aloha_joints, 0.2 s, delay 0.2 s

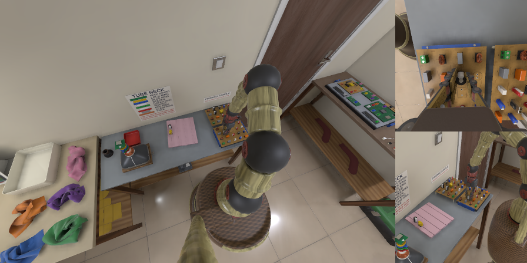R joints 19 24 45 91 1 20 -116, 505 -164 50, 0 0 -100, 100 10 0, 22. Torso joints 268. Camera 42 174 1001, 47 -11 -88, -22 -97 0
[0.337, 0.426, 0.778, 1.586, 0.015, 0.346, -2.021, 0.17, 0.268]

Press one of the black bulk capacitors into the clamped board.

[0.336, 0.427, 0.777, 1.585, 0.017, 0.347, -2.021, 0.28, 0.268]
